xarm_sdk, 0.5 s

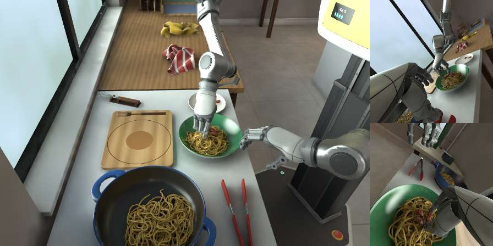R 458 -144 58, 0 0 -100, 64 77 0, 12, tips 15 30 134, 17 71 135, 7 45 75, -11 44 68. L 416 83 157, 18 -39 -90, -38 82 -43, 69, tips 12 -8 134, 25 -94 135, 6 -94 135, -12 -94 131. Base. Camera 816 466 705, -31 -69 -65, -92 40 2
right.set_servo_cartesian([458.4, -144.5, 58.4, 179.8, -0.1, 140.3])
right.set_gripper_position(99)
right.move_thumb(15.2, 29.8, 133.8)
right.move_index(16.9, 70.9, 135.1)
right.move_middle(7.1, 45.4, 75.4)
right.move_ring(-10.9, 43.7, 68.4)
left.set_servo_cartesian([415.9, 82.8, 157.1, -154.8, 0.1, -155.1])
left.set_gripper_position(567)
left.move_thumb(11.7, -8.4, 133.8)
left.move_index(24.9, -93.6, 135.5)
left.move_middle(6.3, -93.9, 134.8)
left.move_ring(-11.6, -94.1, 131.2)
base.move(0.0, 0.0, 0.0)

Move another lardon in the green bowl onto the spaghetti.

right.set_servo_cartesian([458.3, -144.6, 58.7, 179.9, -0.1, 140.3])
right.set_gripper_position(172)
right.move_thumb(14.4, 27.6, 133.8)
right.move_index(16.2, 75.6, 135.0)
right.move_middle(7.0, 47.3, 80.5)
right.move_ring(-10.9, 43.7, 71.3)
left.set_servo_cartesian([415.9, 82.9, 157.1, -154.8, 0.1, -155.1])
left.move_thumb(11.5, -8.5, 133.8)
left.move_index(24.7, -94.1, 135.2)
left.move_middle(6.6, -93.9, 135.0)
left.move_ring(-11.3, -94.1, 131.3)
